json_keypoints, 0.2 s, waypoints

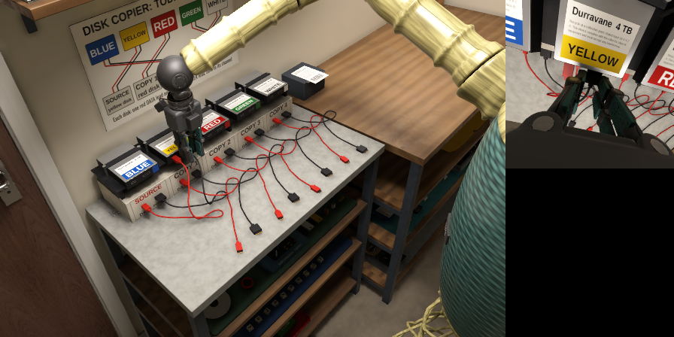R 837 -163 141, 0 0 -100, -42 -91 0, 23. Camera 310 626 861, 31 -69 -65, -93 -35 -7
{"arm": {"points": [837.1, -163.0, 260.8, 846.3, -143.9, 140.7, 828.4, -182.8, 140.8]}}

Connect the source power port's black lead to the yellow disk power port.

{"arm": {"points": [836.5, -163.3, 260.4, 848.7, -137.5, 140.3, 824.4, -190.0, 140.5]}}
